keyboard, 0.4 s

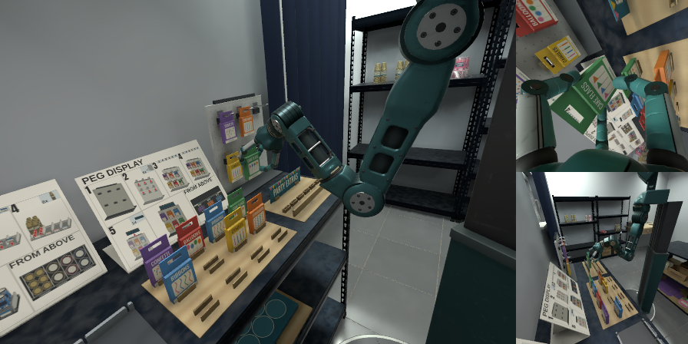R -35 261 745, -49 79 38, -21 31 -93, 64, tips 0 -46 152, 24 14 149, -40 23 152. Base. Camera 462, -4 37 93, 99 11 0

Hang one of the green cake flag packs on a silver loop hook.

> d40 w88 x15
